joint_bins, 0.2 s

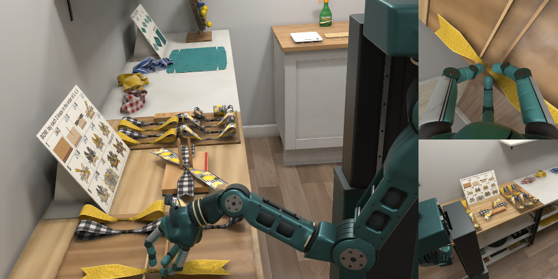R joints 108 15 99 23 -47 158, -35 -538 900, 0 -51 -86, 0 86 -51, 19, tips 0 -18 152, 16 9 153, -16 9 153. Torso joints 669. Base. Camera 865 -369 1633, -90 -4 -42, -1 100 -7

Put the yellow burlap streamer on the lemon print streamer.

128 127 127 128 129 127 18 128 130 128 126 127 128 130 127 128 128 128 128 128
